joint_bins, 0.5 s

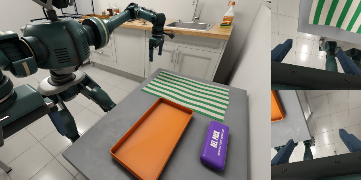R joints 123 53 -110 81 -72 99 -154, 497 -356 189, 0 0 -100, 0 -100 0, 110. L joints -26 110 29 112 107 -85 30, 383 383 108, 0 0 -100, 0 -100 0, 110. Torso joints 265. Base. Camera 744 -350 431, -47 66 -59, 82 57 -2

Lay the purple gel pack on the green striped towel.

128 128 128 128 128 128 128 255 128 128 128 128 128 128 128 255 128 201 196 150
